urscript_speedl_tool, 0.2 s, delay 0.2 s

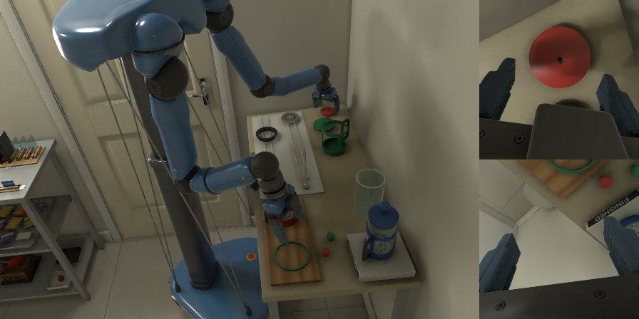R 38 917 790, 26 95 -15, 52 -1 85, 94. L 287 1095 1670, 16 96 25, 84 0 -55, 94. Base. Camera 1136, -8 63 77, 99 12 0

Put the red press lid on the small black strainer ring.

speedl(in_tool([0.000, 0.000, 0.000, 0.00, 0.00, 0.00]), a=5) # right
rq_move(0) # right
speedl(in_tool([0.005, 0.001, 0.051, 0.01, -0.01, 0.00]), a=5) # left
rq_move(28) # left
set_base([0.000, 0.000, 0.00])
